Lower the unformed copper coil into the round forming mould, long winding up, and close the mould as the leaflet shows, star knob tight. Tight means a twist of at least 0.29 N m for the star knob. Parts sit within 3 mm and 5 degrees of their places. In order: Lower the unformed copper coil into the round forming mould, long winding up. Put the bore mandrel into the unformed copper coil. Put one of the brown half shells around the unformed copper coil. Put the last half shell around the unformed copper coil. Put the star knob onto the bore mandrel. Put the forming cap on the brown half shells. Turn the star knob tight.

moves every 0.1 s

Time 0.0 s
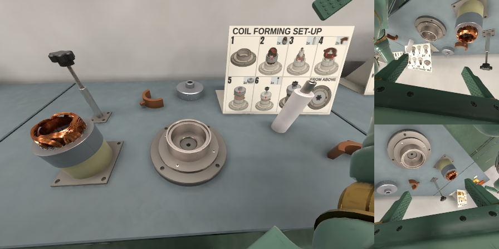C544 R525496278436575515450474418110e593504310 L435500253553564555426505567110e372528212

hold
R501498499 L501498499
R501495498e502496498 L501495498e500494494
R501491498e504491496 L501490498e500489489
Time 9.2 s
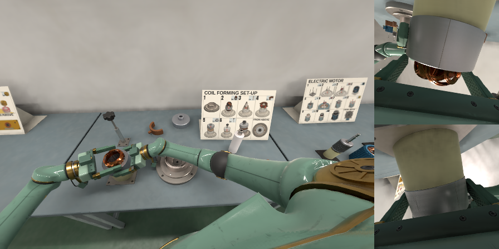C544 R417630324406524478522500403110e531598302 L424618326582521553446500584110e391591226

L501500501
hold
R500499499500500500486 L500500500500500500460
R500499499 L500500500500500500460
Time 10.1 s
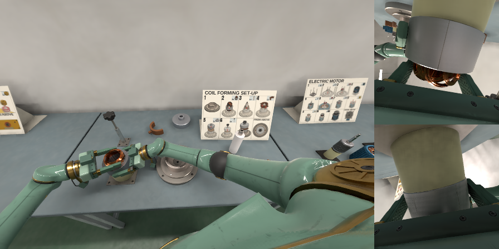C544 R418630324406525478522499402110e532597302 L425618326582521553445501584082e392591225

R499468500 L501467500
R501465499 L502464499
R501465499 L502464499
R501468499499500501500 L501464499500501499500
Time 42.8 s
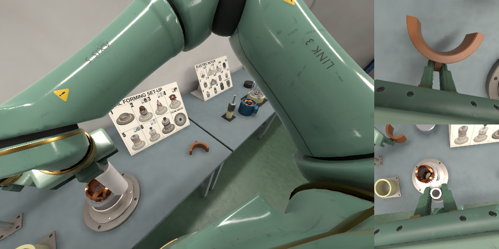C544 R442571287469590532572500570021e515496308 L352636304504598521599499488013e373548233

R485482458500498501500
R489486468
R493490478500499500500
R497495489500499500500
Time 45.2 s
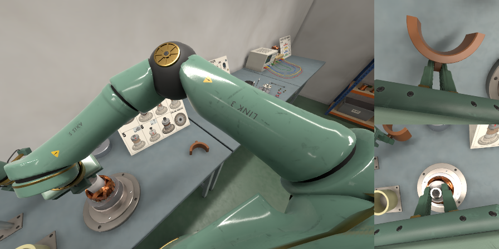C544 R419602293468590530570501571021e495520304 L352636304503598521599499488013e374548233

R502518499
R501512499
R501509499e500513503
R501507498
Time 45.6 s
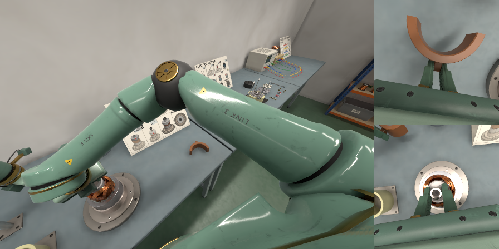C544 R419608293469590530570501571021e494527305 L352636304504598521599499488013e374548233

R501506499
hold
R501500499
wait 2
R501498500500500500500
hold
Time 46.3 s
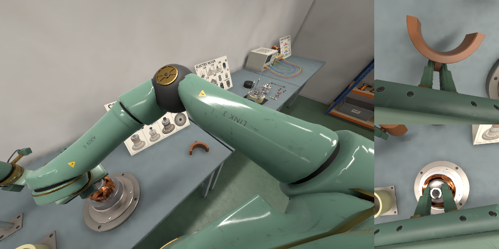C544 R419609293468590530570501571021e494529306 L352636304504598521599499488013e373548233

hold
hold
R500500499500500500529
hold
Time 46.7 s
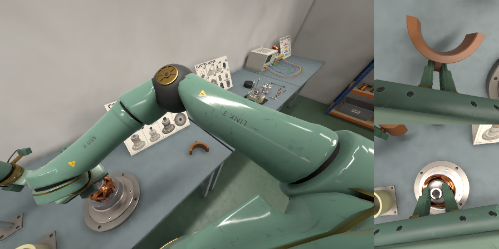C544 R419609293468590530570501571039e494529306 L352636304504598521599499488013e373548233

R501501499
R501502500
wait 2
R501501500
R502492499 L500499500
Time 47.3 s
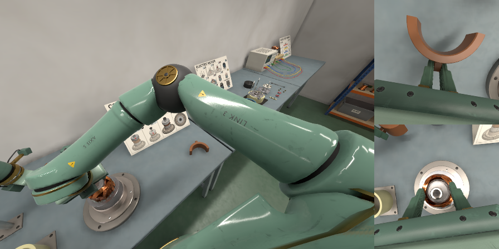C544 R419609293468590530570501571050e494529306 L352636304504598521599499488013e373548233

R504481498
R507471498499500500500
R510468499
R518476506498502499500
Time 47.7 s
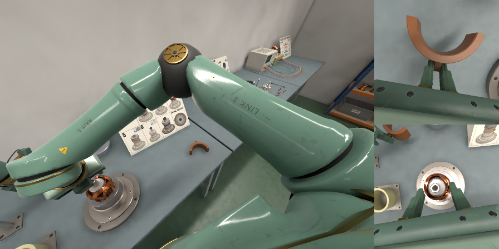C544 R422597293468590530570502571050e497521307 L352636304504598521599499488013e373548233

R527487516496505498485
R538496526494507498500
R548501533493508497500
R554504536493509497500
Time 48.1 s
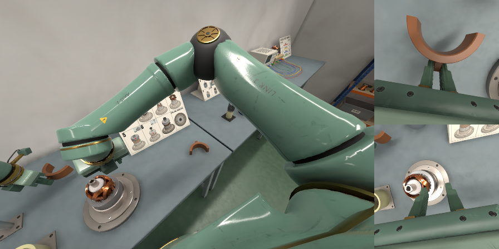C544 R439596304473593525577505563035e511517318 L352636304504598521599499488013e373548233

R555505537492509496500e552503530
R555506536492509496500
R555508537493509495500
R555511536493510495500
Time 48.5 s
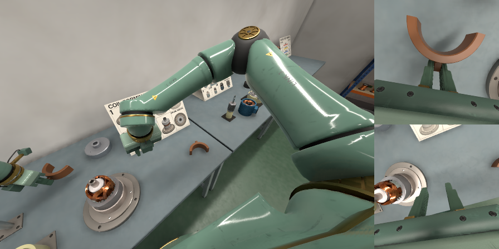C544 R462599320481597517585508552035e533518329 L352637304504598521599499488013e373548233

R554513536494510495500
R554517535494510495500
R554520535494509495500
R552522534494509495500
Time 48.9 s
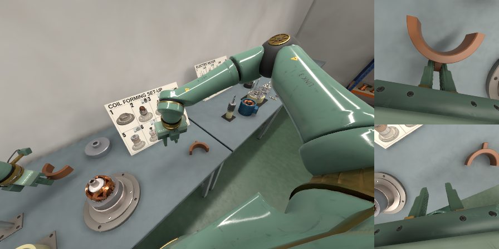C544 R484606335488599510592507539035e554522332 L352637304504598521599499488013e373548233

R551525533494509495500
R549528532495509495500
R548531531496509495500
R544532529496508495500
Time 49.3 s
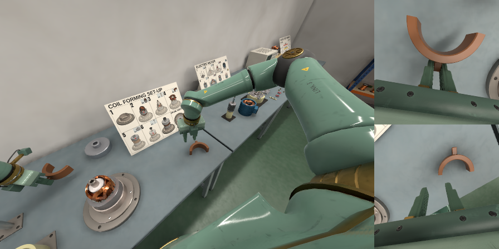C544 R505618349496600503597503526035e568529332 L352637304503598521599499488013e373548233

R540531525496507496500
R531525520498505497500
R521517513499504498500
R511509507e505508499
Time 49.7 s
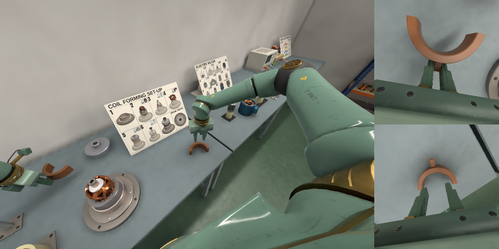C544 R516628356499600499598501519035e572535332 L352636304503598521599499488013e373548233

R504503502e502506500
R501500500e501503500
hold
hold
hold
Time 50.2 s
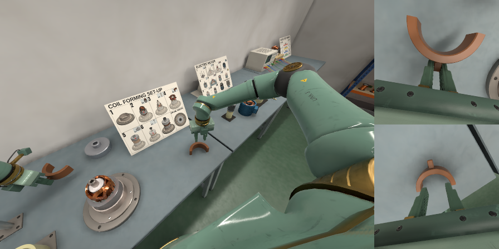C544 R517628357500600500598500519035e573537332 L352636304503598521599499488013e373548233

hold
hold
R499499499
hold
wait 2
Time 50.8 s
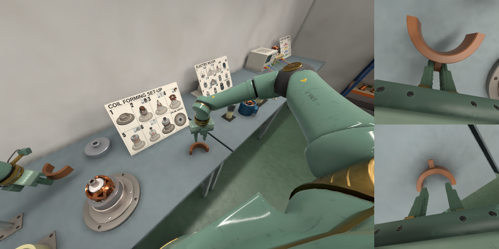C544 R517628356500600500598501519035e573537332 L352636304504598521599499488013e373548233

R497505510 L506490497501503500500
R494510520500501500500 L512480493501506500500
R492514523 L518471488500509500500
R492516521 L524465484499511500500
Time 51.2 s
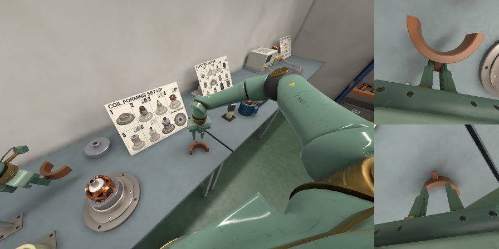C544 R514633364500600499598500518035e568540333 L357628301505598521598500479013e371542227

R496523512 L529463480500514500500
R499528504501501501500 L533465477500516499500
R500528499 L537470475499518499500e495487469
R500524498 L540475473499520500500e496492471
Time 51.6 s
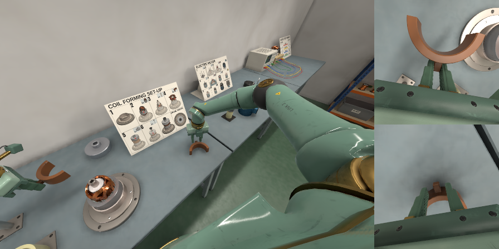C544 R513644366499600500599501517035e563548333 L371614291509598519590501456013e368534214

R500520498 L542482472500521500500
R500516499500500500464 L543488471500521499500
R500509499 L539493473499519499500
L533496477499517500500
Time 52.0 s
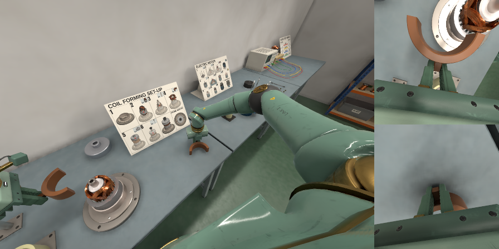C544 R513649366499600500599501517013e561552333 L388609280514598516573501432013e367532204

L525498483500513500500
Re499500500 L517499489500508499500e500505494
L508500494499504499500e500505497
R500499500
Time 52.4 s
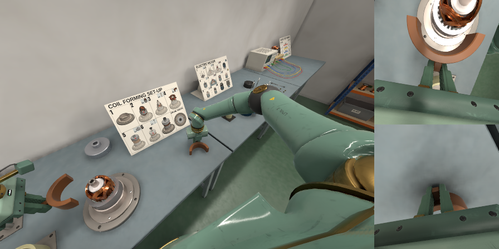C544 R513650366499600499599501517013e561553333 L394610276515598514566500425013e367534201

R500488500
R500476500 L501499500
R500469500500501500500
R499469499500503500500
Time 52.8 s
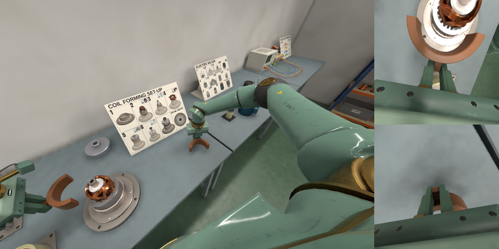C544 R513640366499600500599501516013e563547333 L394609276516598514566500425013e367534201

R496476498500507500500
R494484497500511500500
R491488496500516499500
R489487496500520500500
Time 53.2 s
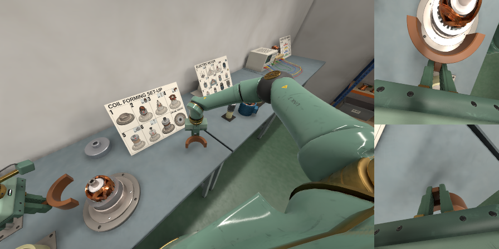C544 R510633365499600500600501497013e564542333 L394609276516598514566500425013e367534201

R488487494500522500500
R488487494500523500500
R487487494500524500500
R487487495500524500500
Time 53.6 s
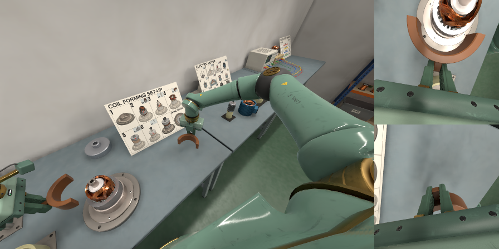C544 R504628363499600500593501463013e562540334 L394609276516598514566500425013e367534201

R487487494500524500500
R487487494500524500500
R488487494501523500500
R488487494501523500500
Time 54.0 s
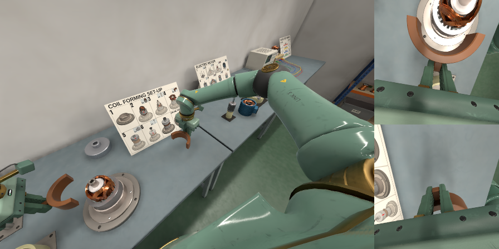C544 R499623360500600501574501433013e559538334 L394609276516598514566500425013e367534201

R487487494500524500500
R487488494500524500500
R487487494500524500500
R488487494500524500500
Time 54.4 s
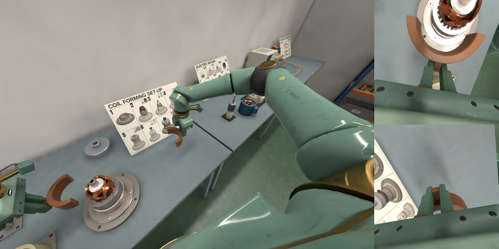C544 R493618358500600500546500411013e556536334 L394610276516598514566500425013e367534201

R488487494500524500500e490492500
R487487494500523500500
R487487494500524500500
R487487494500524500500
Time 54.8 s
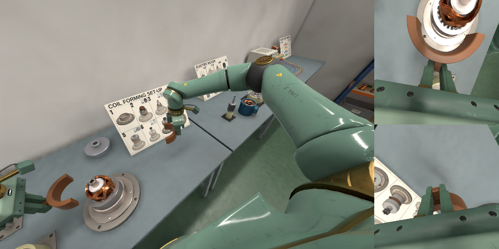C544 R488613355500600500512500401013e552534334 L394610276516598514566500425013e367534201

R488486494501524500500
R488487494501523500500
R488488494500521500500
R490490495500519500500
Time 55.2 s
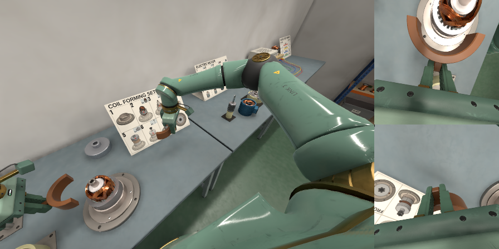C544 R483607353501600499479500402013e549532334 L394610276516598514566500425013e367534201

R493492497500514500500
R496495498500509500500
R498497499500505501500
R499498499
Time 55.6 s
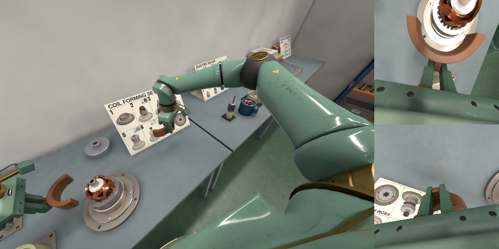C544 R481606352500600499467499406013e547531334 L394610276516598514566500425013e367534201

hold
hold
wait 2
R501499500501500500500 L500499499
hold
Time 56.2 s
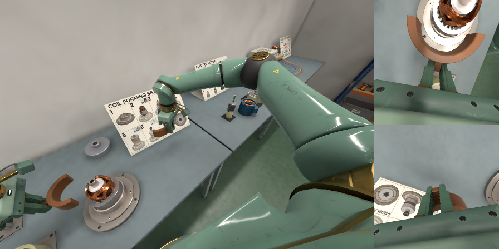C544 R481606352500600500467500406013e547531334 L394609275516598514566500425013e367534201

hold
L501499499
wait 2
L507509500
L514519501
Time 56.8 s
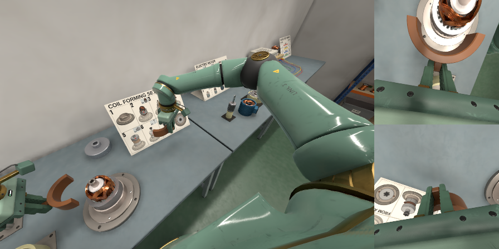C544 R481606352500600500467500406013e547531334 L395611275516598514566500425013e367534202

L518524501
L519524501
L517519502
R500499499 L513511504
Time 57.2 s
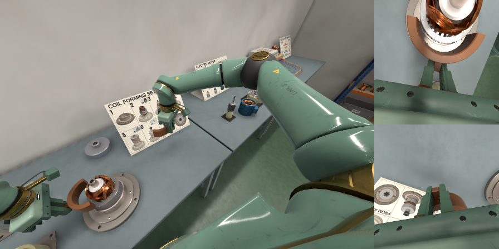C544 R481606352500600500467500406013e547531334 L402621276515598513566500425013e367538208

L511505506
L510502507
L509500507
L507500506
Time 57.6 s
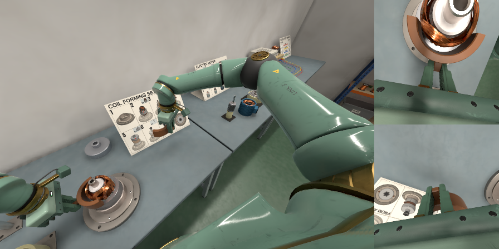C544 R481606352500600500467500406013e547531334 L406623279515598514566500425013e367539213

L504501503
L502502501
hold
hold
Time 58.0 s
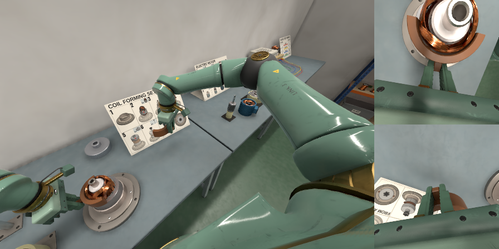C544 R481606352500600500467500406013e547531334 L407624280516598514566500425013e368539215

hold
L500500499500500500523
hold
hold
L501499500
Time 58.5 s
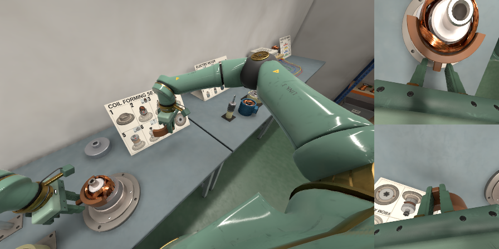C544 R481606352500600500467500406013e547531334 L407624280516598514566500425036e368539215

hold
L500499499
L497495496
L493486493
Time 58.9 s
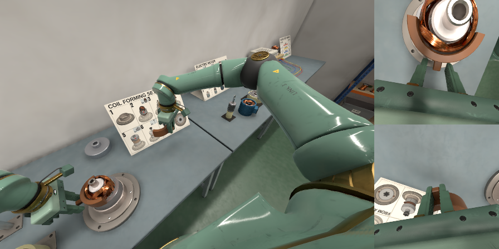C544 R481606352500600500467500406013e547531333 L407623280516598514566500425036e367539214

L489478490500501500500
L486475490500504501500e498486479
L486476492501508502500
L487480495501513503500
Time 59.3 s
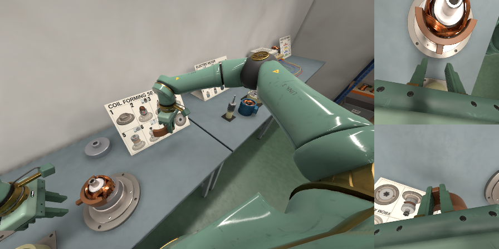C544 R481606352500600500467500406013e547531334 L401613276515598514561502421036e367534206

L486481497501518503500
L483479497502522504500
L481477497502525504540
L479478497502528505500
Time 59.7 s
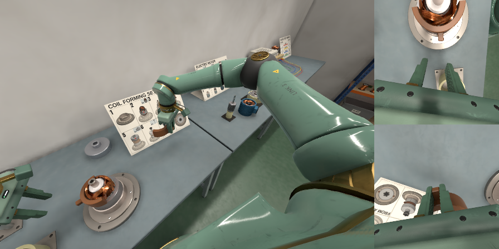C544 R481606352500600500467500406013e547531334 L394604275514598512534507406051e367532201

L479479497502529505500
L479480496502529505500
L479481496502529505500
L478483496502529505500
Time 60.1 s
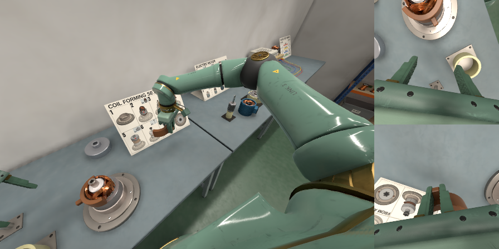C544 R481606352500600500467500406013e547531334 L385596273511599510491511401076e367529197

L479485497502529504500
L479486497502529504500
L478488496501529504500
L478489496501529504500
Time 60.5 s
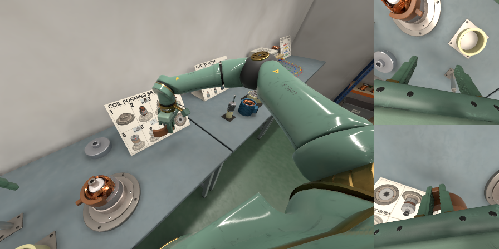C544 R481606352500600500467500406013e547531334 L376590272510599508450512414076e368528195

L479490497501529504500
L479491497501529504500
L479492496501529504500
L478493496501529504500
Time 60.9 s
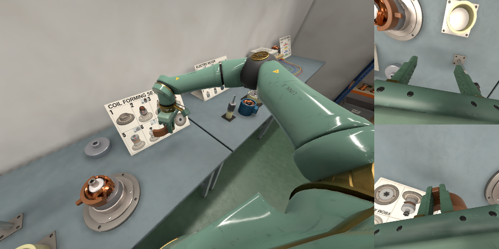C544 R481606352500600500467500406013e547531334 L367586271507600506418510443076e368527195

L478494496501530503500
L479495496500530503500
L479496496500529503500
L479496496500529503500
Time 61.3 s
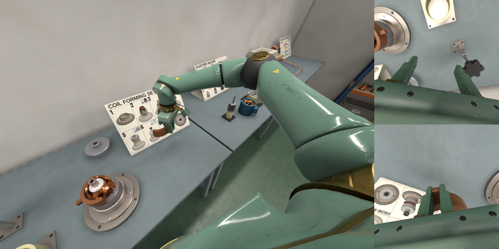C544 R481606352500600500467500406013e547531334 L357584269505600504402506483076e368526195

L479497496500529503500e499503504
L478497496500530503500e499504504
L478499496499529503500
L479498497499529503500
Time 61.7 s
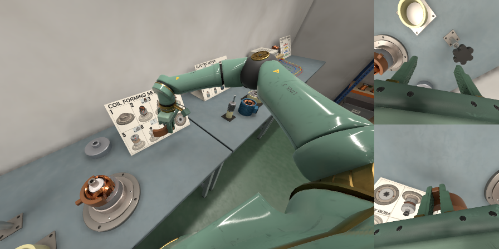C544 R481605352500600500467500406013e547531334 L348583268503600502404502526076e368526197

L480499496499529502500
L480499496499528502500
L482499496499525502500
L485499497500521501500
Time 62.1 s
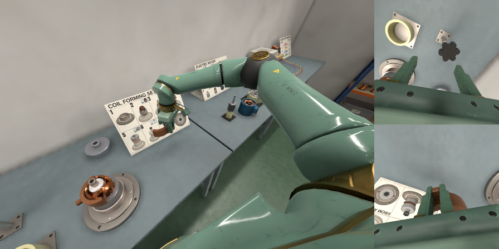C544 R481605352500600500467500406013e547531334 L339582267501600500422500562076e368525200

L489500498500516501500e499502504
L492500498499511501500e499503504
L496499499499507501500
hold
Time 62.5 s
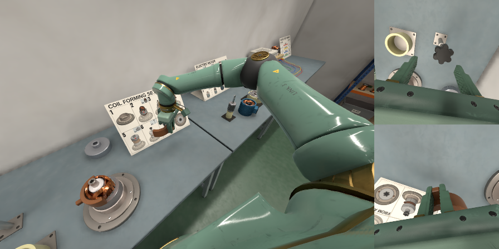C544 R481606352500600500467500406013e547531334 L336583266500600500435500576076e368526201

hold
L497508502501499500500
L493517505
L493523506
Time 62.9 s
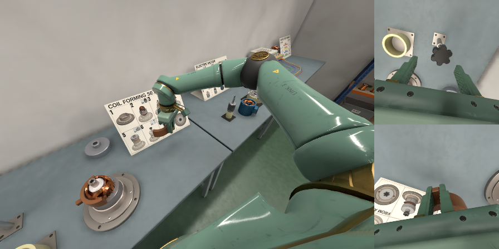C544 R481606352500600500467500406013e547531334 L334586267500600500435500576076e367527203

L494524505501499500500
L497522503
L499518501
L500516499
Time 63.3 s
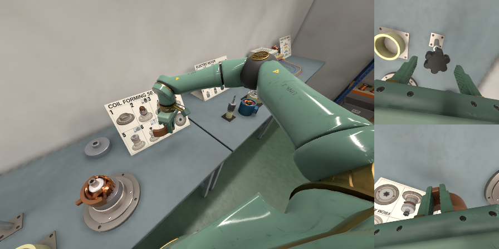C544 R481606352500600500467500406013e547531334 L332596269500600501434499575076e367530206

L501514499
hold
L500502499
hold
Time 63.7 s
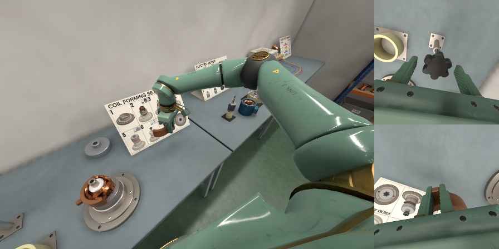C544 R481606352500600500467500406013e547531334 L332600269500600501434499575076e367532206

L500499500500500500462
hold
hold
hold
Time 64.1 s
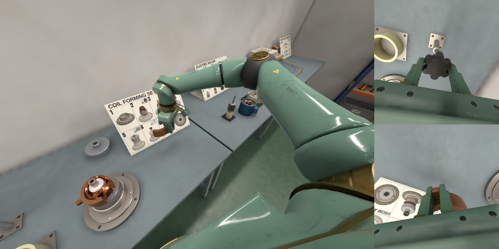C544 R481606352500600500467500406013e547531334 L332600269500600501434499575050e367532206

L501498499
L501489499
L500478500
L501469500
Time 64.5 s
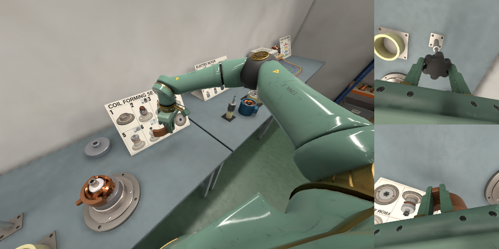C544 R481606352500600500467500406013e547531334 L332594269500600501434499575050e367530205

L501463500
L501457499
L501453500
L500452500
